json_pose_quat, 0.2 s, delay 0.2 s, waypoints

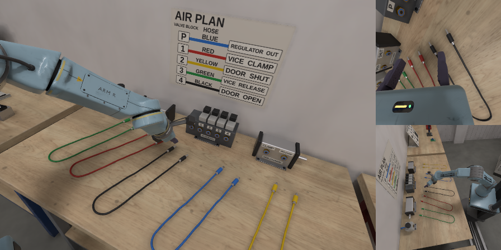R 682 150 118, 58 6 -81, -25 -94 -25, 72. Base. Camera 359 -239 571, 56 57 -60, 75 -65 8
{"arm": {"position": [0.682, 0.150, 0.118], "rotation": [0.082, -0.939, 0.158, -0.294], "gripper": 0.072}, "base": [0.000, 0.000, 0.000]}

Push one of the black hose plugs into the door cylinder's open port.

{"arm": {"position": [0.664, 0.167, 0.098], "rotation": [0.031, -0.965, 0.000, -0.259]}}
